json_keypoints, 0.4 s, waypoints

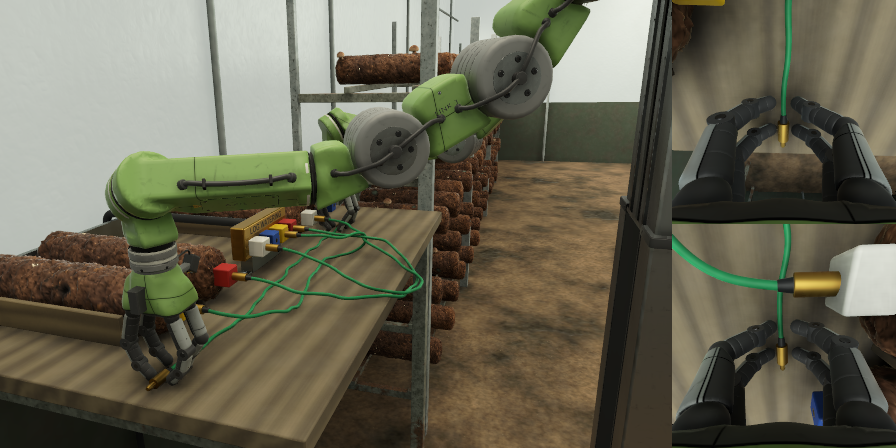R 565 -266 16, 1 3 -100, 100 0 1, 14, tips 19 -15 146, 18 15 147, -18 17 147, -18 -19 147. L 565 447 15, 1 -3 -100, -100 0 -1, 15, tips 18 15 147, 18 -17 146, -18 -17 146, -18 17 146. Base. Camera 127 979 400, 32 -91 -28, -94 -33 -3
{"right": {"points": [564.2, -269.7, 135.5, 548.0, -266.0, 15.5, 582.3, -266.1, 15.7], "thumb": [18.5, -15.0, 146.5], "index": [18.4, 15.2, 146.8], "middle": [-18.4, 16.9, 146.9], "ring": [-18.4, -19.4, 146.7]}, "left": {"points": [563.3, 450.5, 134.9, 546.9, 446.9, 14.8, 582.3, 446.8, 15.2], "thumb": [18.3, 14.7, 146.7], "index": [18.4, -16.8, 146.2], "middle": [-18.4, -16.7, 146.4], "ring": [-18.4, 17.4, 146.1]}, "base": [0.0, 0.0, 0.000]}

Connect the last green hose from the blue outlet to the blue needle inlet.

{"right": {"points": [563.6, -270.2, 128.6, 553.8, -265.6, 8.7, 573.8, -265.7, 8.7], "thumb": [18.5, -7.3, 146.5], "index": [18.4, 6.8, 146.8], "middle": [-18.4, 9.9, 146.8], "ring": [-18.4, -13.7, 146.7]}, "left": {"points": [563.2, 450.7, 129.4, 552.5, 446.1, 9.4, 575.6, 445.9, 9.5], "thumb": [18.2, 6.9, 146.7], "index": [18.4, -10.9, 147.2], "middle": [-18.4, -11.2, 147.3], "ring": [-18.4, 11.8, 147.0]}, "base": [-0.2, -0.1, 0.000]}
